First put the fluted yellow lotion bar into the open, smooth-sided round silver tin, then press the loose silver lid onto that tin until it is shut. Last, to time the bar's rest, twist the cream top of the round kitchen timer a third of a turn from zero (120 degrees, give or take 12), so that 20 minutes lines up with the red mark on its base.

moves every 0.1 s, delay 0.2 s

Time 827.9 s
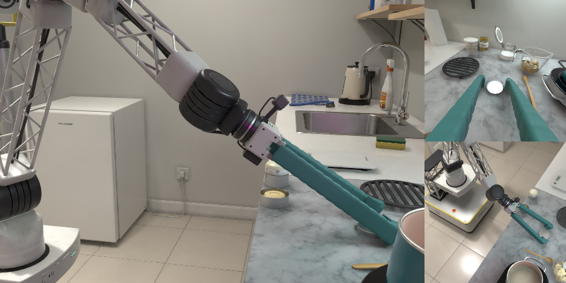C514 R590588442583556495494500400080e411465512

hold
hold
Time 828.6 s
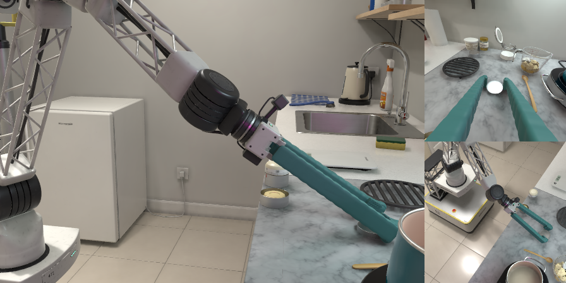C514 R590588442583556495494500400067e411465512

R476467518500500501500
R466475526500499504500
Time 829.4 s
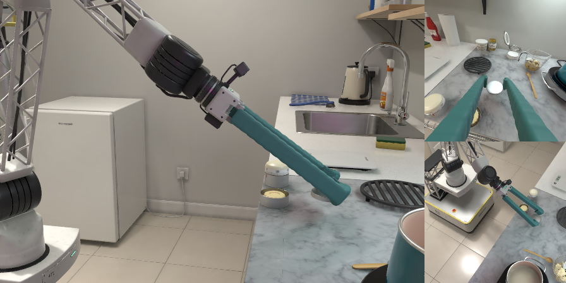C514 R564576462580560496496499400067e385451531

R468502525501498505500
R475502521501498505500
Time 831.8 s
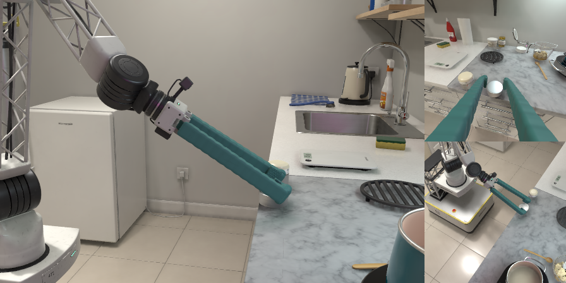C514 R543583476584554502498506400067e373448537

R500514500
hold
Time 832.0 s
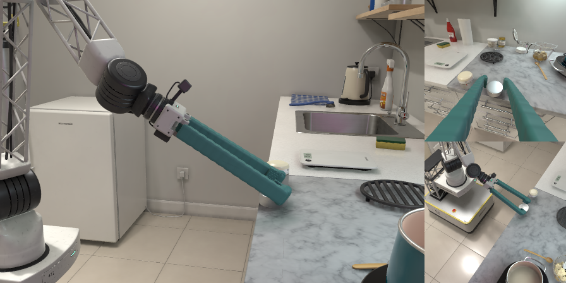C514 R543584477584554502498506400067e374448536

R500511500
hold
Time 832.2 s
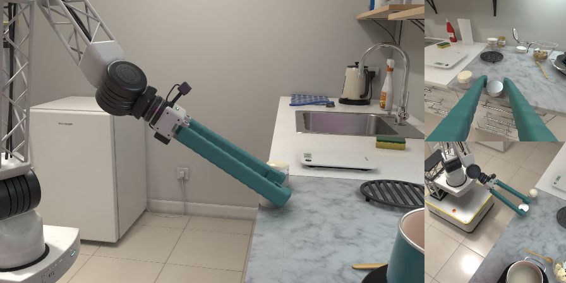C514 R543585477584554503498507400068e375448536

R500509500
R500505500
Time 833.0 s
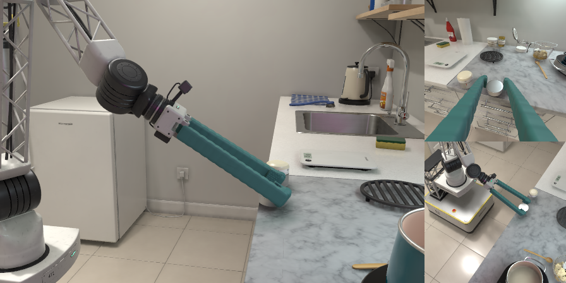C514 R543583476584555502498506400068e373448537

hold
hold
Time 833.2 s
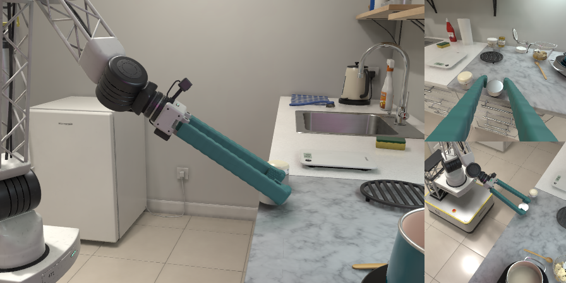C514 R543583476584555502498506400068e373448537

hold
R501500501
hold
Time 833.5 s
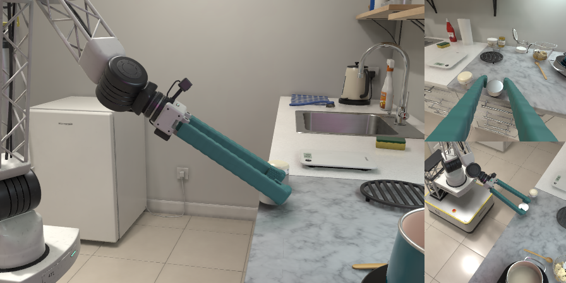C514 R543583476584555502498506400068e373448537

R500500501
hold
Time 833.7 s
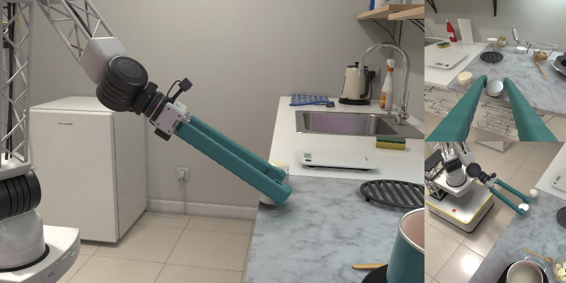C514 R544583477584555502498506400068e373448537

hold
R500503500
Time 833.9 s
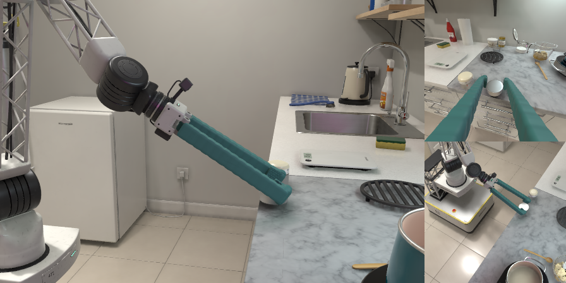C514 R543583477584555502498506400068e373448537

R500506500500500499518
R500505500
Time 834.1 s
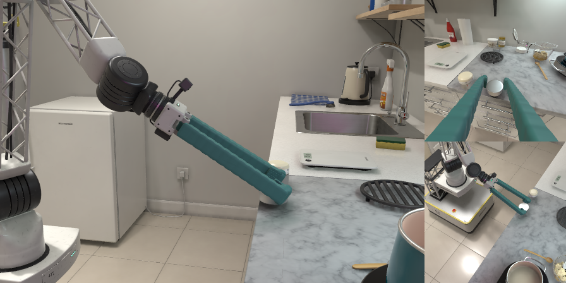C514 R543584477584555502498506400068e373448537

hold
hold
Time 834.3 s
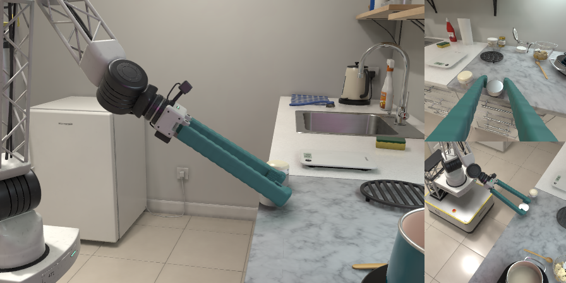C514 R543584477584554502498506400068e374448536

hold
hold
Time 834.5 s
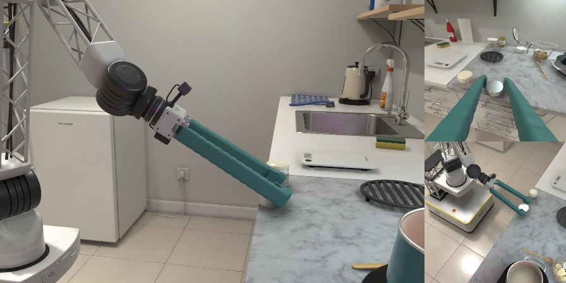C514 R543584477584554502498506400081e374448536

hold
hold
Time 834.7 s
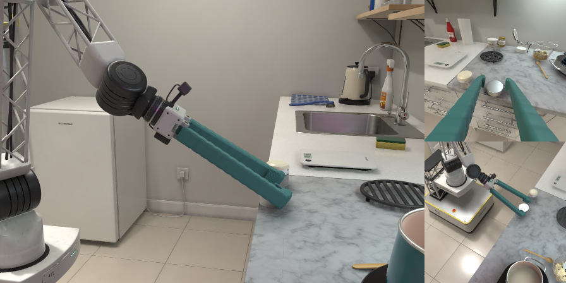C514 R543584477584554502498506400086e374448536

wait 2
R501490503497495501500
R501479506494490503500
R501472510493486504500
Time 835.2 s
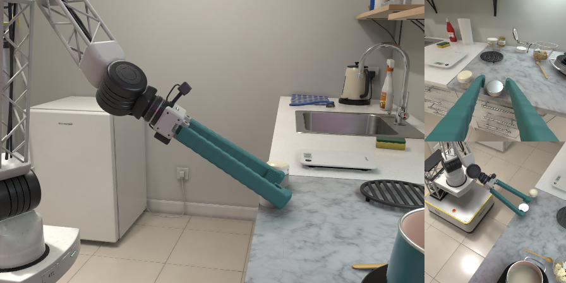C514 R544583477584554503501504400086e374448536

R501474512492484504500
R502480513491484504500
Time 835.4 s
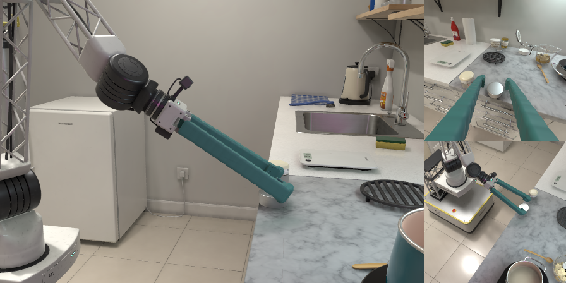C514 R544577479582557508510499401086e372448537

R502487512491483504500
R501493509491483503500
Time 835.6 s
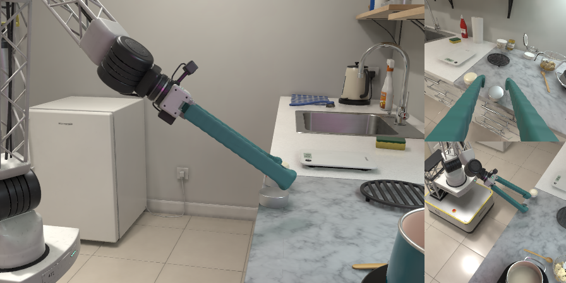C514 R544572482579560513522493403086e372448538

R500497507492483503500
R500497507492483503500
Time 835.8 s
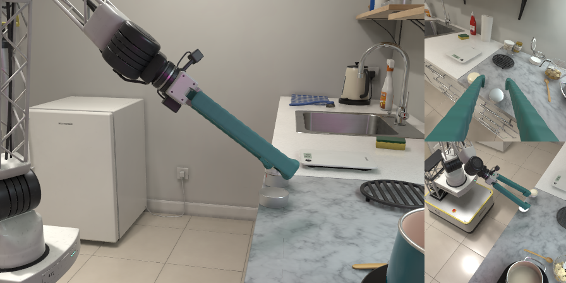C514 R544571484576563517531488406086e374448536

R501498507492483504500
R501498508491483504500
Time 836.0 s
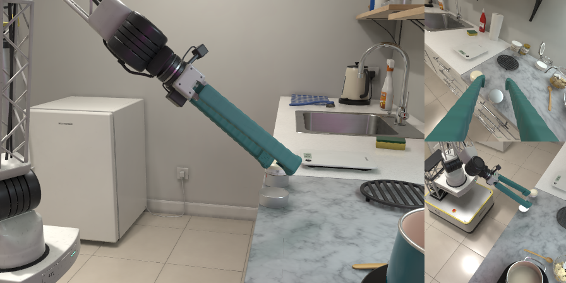C514 R544570485572566522543483411086e376449534

R502498508491483504500
R501498509491483504500
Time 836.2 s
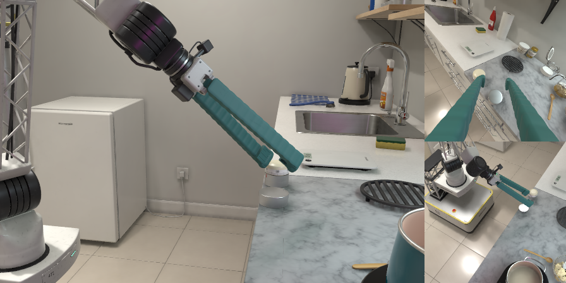C514 R544570487565571527557478421086e380450532

R501500508492483504500
R501500509492483503500
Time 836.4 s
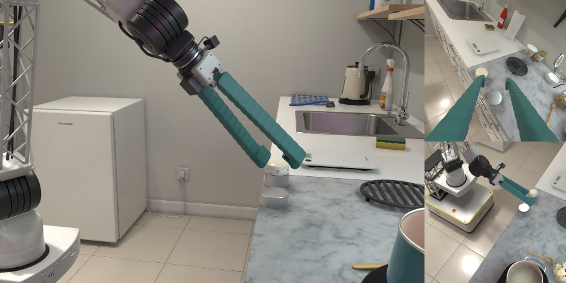C514 R545570489559575529567475430086e383451530

R501501509492483503500
R501501510491483504500
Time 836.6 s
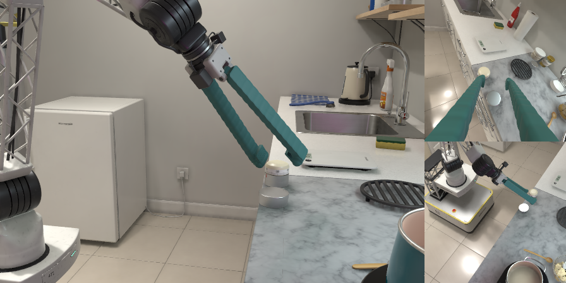C514 R545570490555578531573473437086e387452529

R501500509491483504500
R502500510491483504500
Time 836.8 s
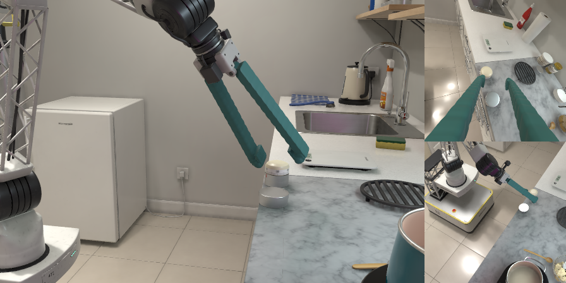C514 R545570493547582532583471452086e391453528

R501501508492483504500
R501501509492483504500
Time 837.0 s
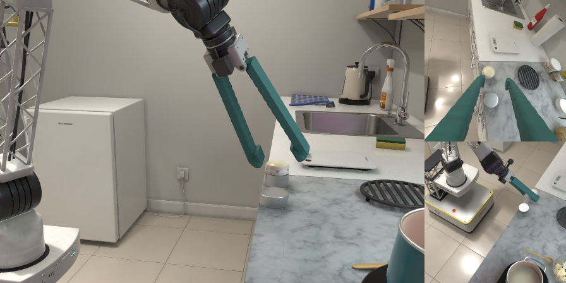C514 R545570495541586532589471465086e395455528

R501501509492484504500
R502501510491484504500
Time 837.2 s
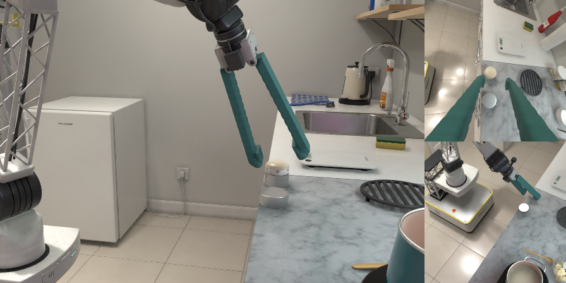C514 R545570496534589531593472478086e399456527

R501500509491483504500
R501501509491483504500
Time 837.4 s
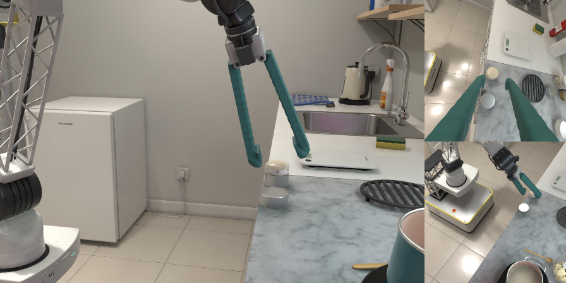C514 R545570498530591529595473488086e403457528

R501502509492483504500
R501500510492483504500
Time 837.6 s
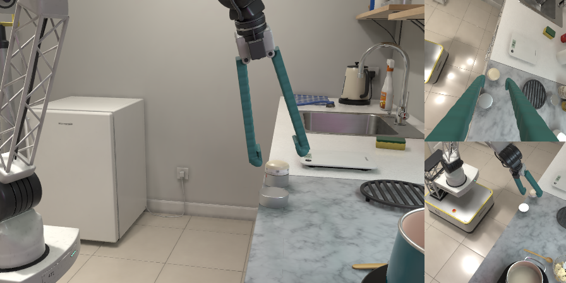C514 R546570500523594526597475502086e407459529

R501500509491484504500
R501501509491484504500
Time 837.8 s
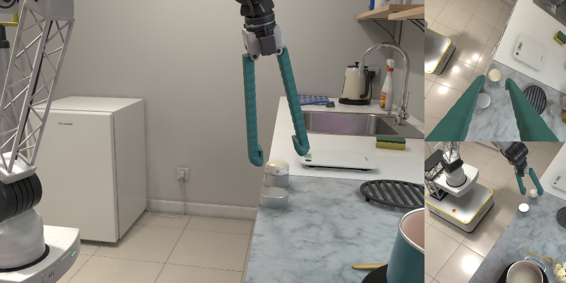C514 R546570502518596523596479515086e411460530

R501501509491483504500
R501501509491483504500
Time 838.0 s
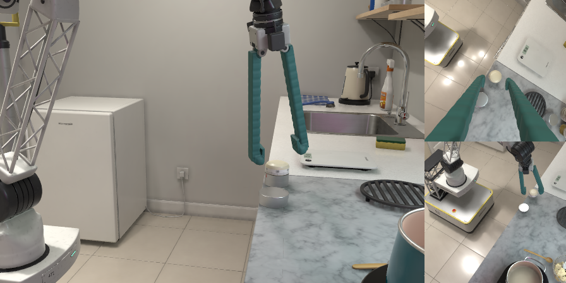C514 R546571504513598518594483528086e414461533

R501500508492485504500
R501500507493486503500
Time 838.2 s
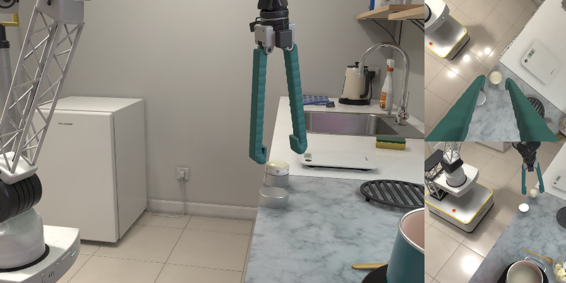C514 R546571506508599513590488541086e417462535

R501501506493488503500
R500500505494491503500
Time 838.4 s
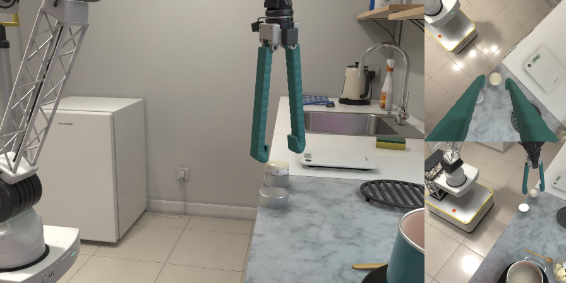C514 R547571507504600507586493551086e419463537

R500500504496493502500
R500500502498496501500
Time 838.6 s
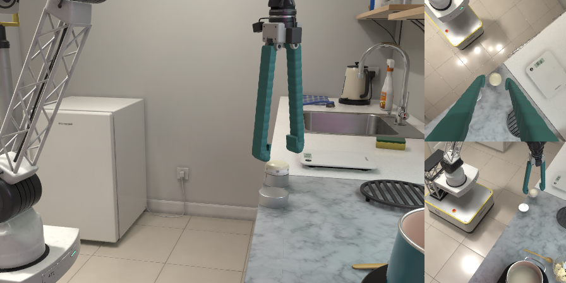C514 R547571509502600503581497558086e421463539

R500500502499498500500
R500500501500499500500
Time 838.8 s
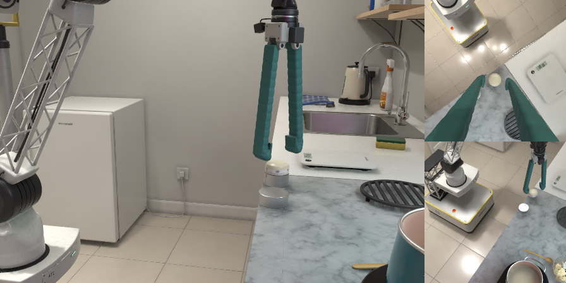C514 R547571509500600500578500562086e421463540

R500499500
hold
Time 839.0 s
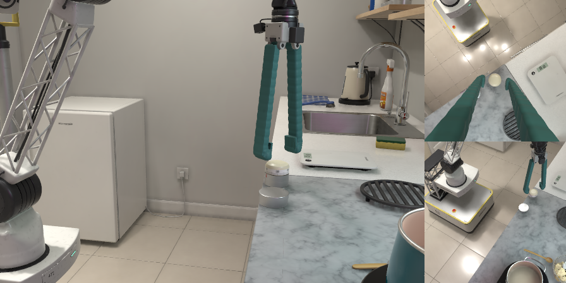C514 R547571510500600500578500563086e421463541

hold
R500510500500500500492
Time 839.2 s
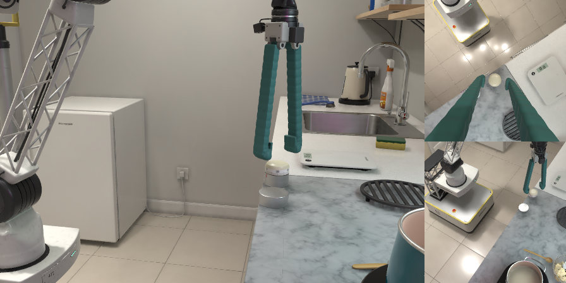C514 R547571509500600500578500563086e422463540

R500519500
R500523500
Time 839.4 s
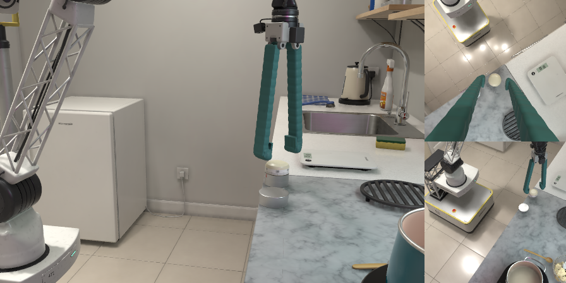C514 R547571509500600500578500563086e422463540

R499520500
R499516500
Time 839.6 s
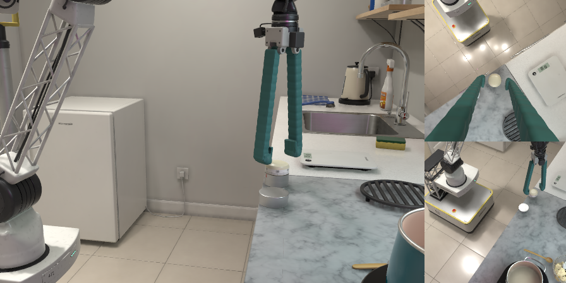C514 R547576509500600500578500563086e422464540

R499512500
hold
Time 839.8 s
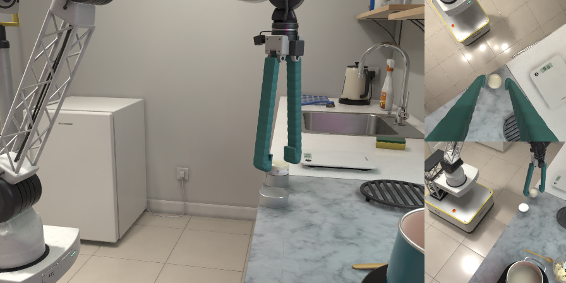C514 R547580509500600500578500563079e422464540

R500502500
hold
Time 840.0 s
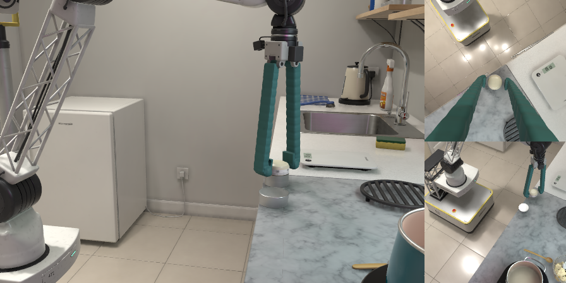C514 R547583509500600500578500563078e422464540

R500500500500500500473
hold
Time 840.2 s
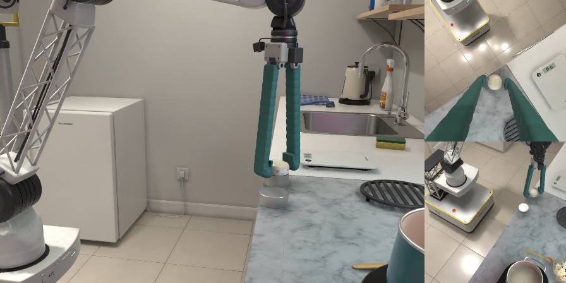C514 R547583509500600500578500563078e422464540

hold
hold
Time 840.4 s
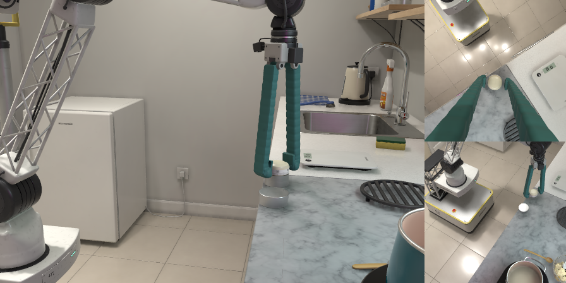C514 R547583509500600500578500563076e422464540

hold
hold
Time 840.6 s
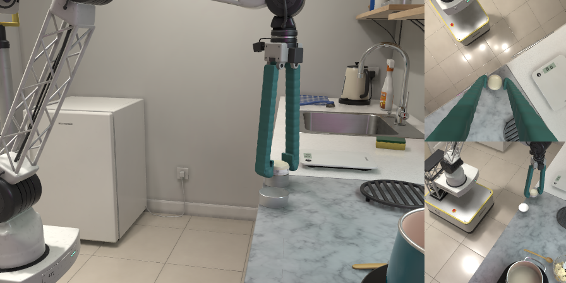C514 R547583509500600500578500563062e422464540

hold
hold
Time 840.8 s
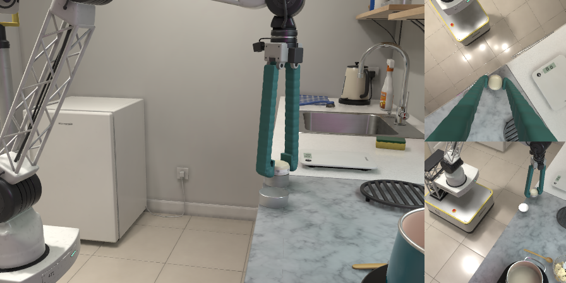C514 R547583509500600500578500563061e422464540

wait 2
R500504500
R500507500500503500500
R500507500500517500500
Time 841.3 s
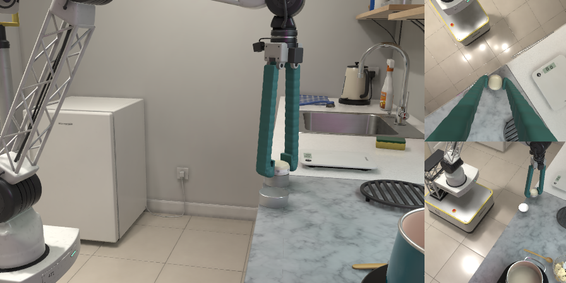C514 R547583509500600500578500563061e422464540

R500507500500532500500
R500507500500540500500
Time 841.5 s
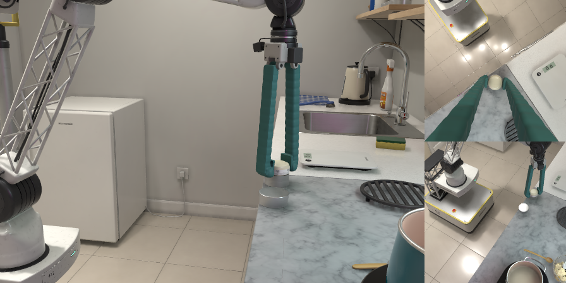C514 R547583509500600500584500555061e422464540

R500507500500542500500
R500507500500542500500
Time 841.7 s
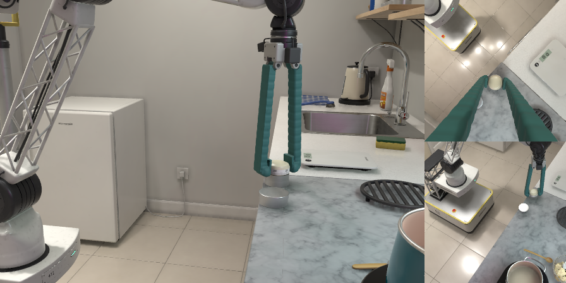C514 R547583509500600500596500529061e422464540

R500507500500542500500
R500507500500542500500
